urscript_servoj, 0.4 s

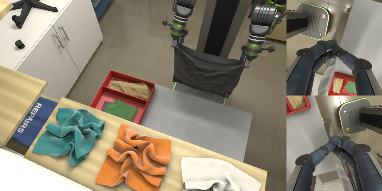R joints -15 -5 140 -14 -103 -163, 393 -161 363, -10 0 -99, -98 16 10, 0, tips 0 -6 146, 12 3 148, -12 4 148. L joints -16 -7 139 -15 -100 -162, 392 158 351, -10 0 -100, 98 16 -10, 0, tips 0 5 147, 12 -5 148, -12 -5 148. Torso joints 812. Base. Camera 1105 18 1183, -42 -24 -88, -38 92 -8
servoj([-0.2639, -0.0878, 2.4453, -0.2517, -1.7977, -2.8516]) # right
rq_move(255) # right
set_thumb([0.000, -0.006, 0.146]) # right
set_index([0.012, 0.003, 0.148]) # right
set_middle([-0.012, 0.004, 0.148]) # right
servoj([-0.2762, -0.1145, 2.4266, -0.2589, -1.7539, -2.8342]) # left
rq_move(255) # left
set_thumb([0.000, 0.005, 0.147]) # left
set_index([0.012, -0.005, 0.148]) # left
set_middle([-0.012, -0.005, 0.148]) # left
set_torso([0.812])
set_base([0.000, 0.000, 0.0000])

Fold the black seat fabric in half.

servoj([-0.2610, -0.1390, 2.3939, -0.2452, -1.6980, -2.8287]) # right
set_thumb([0.000, 0.005, 0.141]) # right
set_index([0.012, -0.006, 0.143]) # right
set_middle([-0.012, -0.007, 0.143]) # right
servoj([-0.2724, -0.1606, 2.3722, -0.2524, -1.6555, -2.8103]) # left
set_thumb([0.000, -0.008, 0.141]) # left
set_index([0.012, 0.006, 0.143]) # left
set_middle([-0.012, 0.005, 0.143]) # left
